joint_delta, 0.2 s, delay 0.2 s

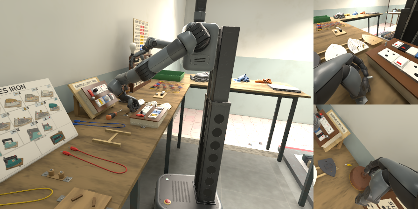R joints -34 71 29 130 70 -59 11, 440 -432 253, 0 0 -100, 98 17 0, 71, tips 16 3 124, 28 91 125, 6 91 125, -13 40 66. L joints 53 12 -72 62 98 -84 -57, 393 -34 0, -40 34 -85, 51 85 10, 0, tips 18 -35 107, 24 -51 109, 6 -44 68, -13 -40 60. Torso joints 759. Base. Camera 233 1246 463, 2 -95 -30, -100 -4 6

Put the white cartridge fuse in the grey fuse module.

R500500501500501500499500t500500500i500500500m500500500r500500500 L510515492524515501517500t500495498i500505497m500500496r500499497 B500500500
